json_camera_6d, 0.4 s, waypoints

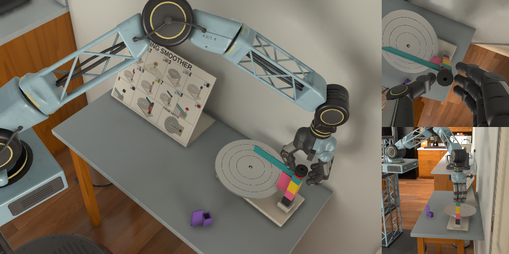R 340 126 1219, -6 65 76, 91 34 -23, 40, tips 0 -33 176, 30 31 178, 0 30 178, -30 31 178. Base. Camera 2026, 6 -65 -76
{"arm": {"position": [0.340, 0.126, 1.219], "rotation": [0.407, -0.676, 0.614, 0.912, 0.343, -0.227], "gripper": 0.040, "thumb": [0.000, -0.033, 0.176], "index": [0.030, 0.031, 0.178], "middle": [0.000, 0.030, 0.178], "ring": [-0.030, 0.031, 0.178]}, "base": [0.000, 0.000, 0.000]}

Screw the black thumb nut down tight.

{"arm": {"position": [0.339, 0.127, 1.219], "rotation": [0.770, -0.454, 0.448, 0.636, 0.608, -0.476], "gripper": 0.017, "thumb": [0.000, -0.014, 0.170], "index": [0.030, 0.021, 0.176], "middle": [0.000, 0.020, 0.176], "ring": [-0.030, 0.021, 0.176]}, "base": [0.000, 0.000, 0.000]}
